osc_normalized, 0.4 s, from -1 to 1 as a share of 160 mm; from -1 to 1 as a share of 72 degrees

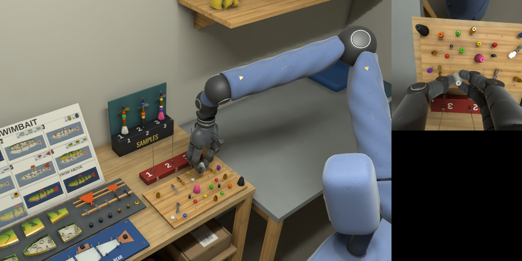R 683 -44 958, 0 0 -100, -6 100 0, 7, tips 0 -16 176, 15 14 178, -15 14 178. Base. Camera -211 671 1937, 65 -49 -59, -57 -82 5

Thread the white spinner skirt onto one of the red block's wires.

[0.271, 0.369, 0.398, 0.003, -0.005, -0.063, 1.00, 0.000, 0.000, 0.000, 0.000, 0.000, 0.000, 0.000, 0.000, 0.000, 0.000, 0.000, 0.000]
